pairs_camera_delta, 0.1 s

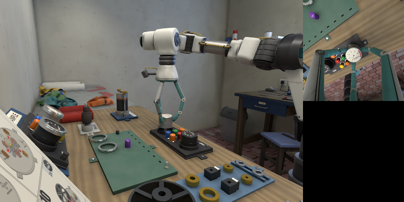R 55 67 707, -1 98 20, 57 -16 81, 47, tips 0 -29 199, 26 16 199, -25 15 199. Camera 1126, 1 -98 -20

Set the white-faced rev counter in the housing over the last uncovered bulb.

position x=+0 y=-1 z=+0 rotation rx=+0.0 ry=+0.2 rz=+0.0 grip=-15 thumb thumb_x=+0 thumb_y=+18 thumb_z=-5 index index_x=-24 index_y=-16 index_z=-8 middle middle_x=+24 middle_y=-14 middle_z=-7
